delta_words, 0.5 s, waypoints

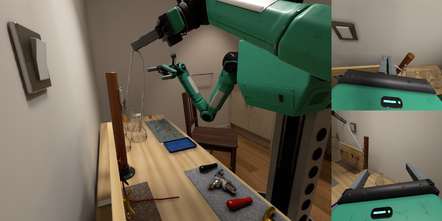R -57 56 978, -69 7 -72, -69 -36 62, 110. L -74 -48 465, -89 44 -10, -11 0 99, 3. Camera 420, -1 27 96, 100 4 0

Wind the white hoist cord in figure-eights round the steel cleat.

R right 0 tipaway 0 L right 1 up 1 tipaway 0 close 1
